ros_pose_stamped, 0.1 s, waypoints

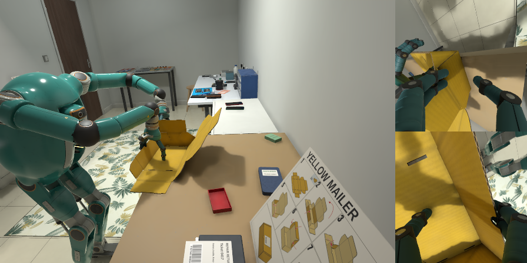R 494 -4 828, -13 8 -99, -89 43 15, 107, tips 0 -64 145, 12 60 147, -12 61 146. L 527 174 868, 21 -63 -75, 41 75 -52, 46, tips 0 31 146, 12 -31 147, -12 -33 147. Base. Camera 833 -971 1357, -10 91 -39, 99 8 -7
right_pose: {position: {x: 0.4944, y: -0.0040, z: 0.8280}, orientation: {x: 0.529, y: -0.845, z: -0.069, w: 0.033}}
right_gripper: {position: 0.1072}
right_thumb: {thumb_x: 0.0000, thumb_y: -0.0640, thumb_z: 0.1452}
right_index: {index_x: 0.0115, index_y: 0.0600, index_z: 0.1465}
right_middle: {middle_x: -0.0115, middle_y: 0.0606, middle_z: 0.1464}
left_pose: {position: {x: 0.5267, y: 0.1743, z: 0.8680}, orientation: {x: 0.164, y: 0.920, z: -0.313, w: 0.169}}
left_gripper: {position: 0.0462}
left_thumb: {thumb_x: 0.0000, thumb_y: 0.0313, thumb_z: 0.1457}
left_index: {index_x: 0.0115, index_y: -0.0309, index_z: 0.1470}
left_middle: {middle_x: -0.0115, middle_y: -0.0332, middle_z: 0.1470}
base: {forward: 0.0000, left: 0.0000, turn_left: 0.000}

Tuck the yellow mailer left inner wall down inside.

right_pose: {position: {x: 0.4971, y: 0.0008, z: 0.8164}, orientation: {x: 0.432, y: -0.896, z: -0.093, w: 0.047}}
right_gripper: {position: 0.0923}
right_thumb: {thumb_x: 0.0000, thumb_y: -0.0571, thumb_z: 0.1472}
right_index: {index_x: 0.0115, index_y: 0.0600, index_z: 0.1464}
right_middle: {middle_x: -0.0115, middle_y: 0.0602, middle_z: 0.1465}
left_pose: {position: {x: 0.5467, y: 0.1737, z: 0.8885}, orientation: {x: 0.092, y: 0.935, z: -0.332, w: 0.082}}
left_gripper: {position: 0.0472}
left_thumb: {thumb_x: 0.0000, thumb_y: 0.0314, thumb_z: 0.1456}
left_index: {index_x: 0.0115, index_y: -0.0308, index_z: 0.1470}
left_middle: {middle_x: -0.0115, middle_y: -0.0351, middle_z: 0.1476}
base: {forward: -0.0002, left: -0.0001, turn_left: 0.000}
